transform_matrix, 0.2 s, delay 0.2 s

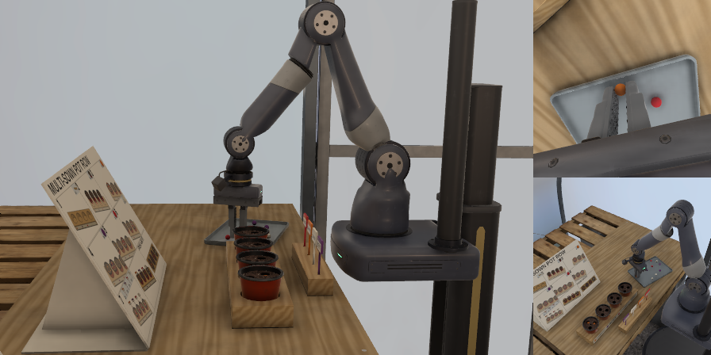R 416 11 32, 0 0 -100, 95 -32 1, 12. Base. Camera 501 1541 447, -10 -98 -18, -100 10 2
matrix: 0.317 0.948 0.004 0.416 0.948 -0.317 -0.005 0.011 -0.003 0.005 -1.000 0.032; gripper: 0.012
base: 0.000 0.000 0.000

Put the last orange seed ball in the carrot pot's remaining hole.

matrix: 0.225 0.974 0.007 0.413 0.974 -0.225 0.000 0.066 0.001 0.007 -1.000 0.095; gripper: 0.009
